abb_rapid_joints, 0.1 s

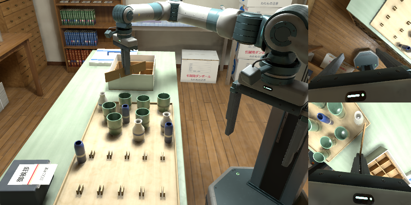R joints 97 98 -91 108 -89 96 14, 384 -644 141, 0 0 -100, -7 -100 0, 3. L joints 95 24 -73 104 -81 107 -97, 549 67 256, 0 0 -100, 0 -100 0, 128. Torso joints 652. Base. Camera 1013 223 632, -58 -62 -53, -73 68 0
T_ROB_R: MoveAbsJ [97.2,97.9,-90.8,107.8,-89.1,96.0,14.1], vmax, fine, tool0;
T_ROB_R: g_MoveTo 3.3;
T_ROB_L: MoveAbsJ [95.2,23.6,-73.3,104.0,-80.5,106.9,-97.4], vmax, fine, tool0;
T_ROB_L: g_MoveTo 128.0;
Set_torso [652.4];
Set_base [0.0,0.0,0.0];

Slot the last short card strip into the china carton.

T_ROB_R: MoveAbsJ [101.4,105.0,-93.0,105.1,-90.8,98.1,11.8], vmax, fine, tool0;
T_ROB_R: g_MoveTo 0.3;
T_ROB_L: MoveAbsJ [95.0,23.6,-73.4,104.2,-80.8,106.7,-97.4], vmax, fine, tool0;
Set_torso [655.5];
